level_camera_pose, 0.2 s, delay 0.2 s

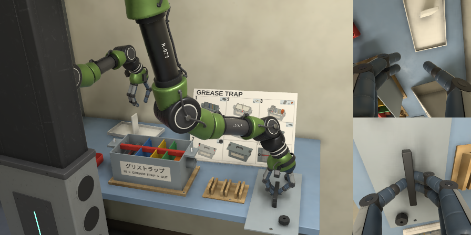R 292 786 1068, -10 99 4, -94 -11 32, 7, tips 0 -15 143, 12 9 146, -12 9 145. L -197 628 1550, -4 100 -3, 71 5 71, 39, tips 0 28 145, 12 -28 147, -12 -28 147. Base. Camera 831, -3 42 91, 100 6 0
R573697517490599504406489532007t500500500i500500500m500500500 L451657637496600497571505571039t500500500i500500500m500500500 B500500500

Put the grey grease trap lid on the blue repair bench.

R573698517490599504406490532000t500529484i500474485m500476487 L450657637496600497571505571040t500501500
